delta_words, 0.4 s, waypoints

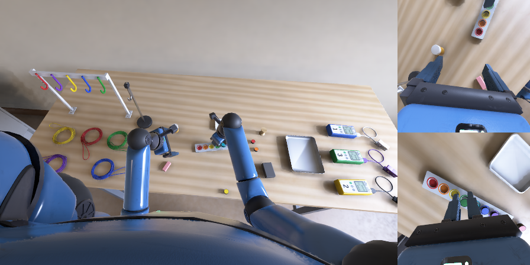R 89 761 410, -16 98 15, 71 0 71, 20. L -120 682 360, 33 86 40, 31 30 -90, 94. Camera 803, 0 85 52, 100 0 0

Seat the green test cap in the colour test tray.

R down 2 tipaway 0 close 20 L right 0
